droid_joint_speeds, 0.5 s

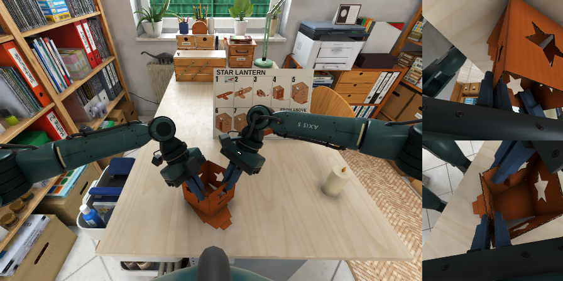R joints 81 28 -95 83 -66 73 98, 437 -42 106, -34 39 -86, 75 66 0, 8. L joints 69 32 -82 91 106 -75 106, 405 31 101, -35 -47 -81, 80 -60 1, 4. Torso joints 354. Base. Camera 114 1 550, 76 1 -66, 1 -100 0

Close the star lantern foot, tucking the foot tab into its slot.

[0.00, -0.02, -0.01, 0.11, -0.03, -0.07, 0.13, 0.92, 0.02, -0.07, -0.01, -0.09, 0.06, -0.27, -0.40, 1.00, 0.000, 0.000, 0.000, 0.000]
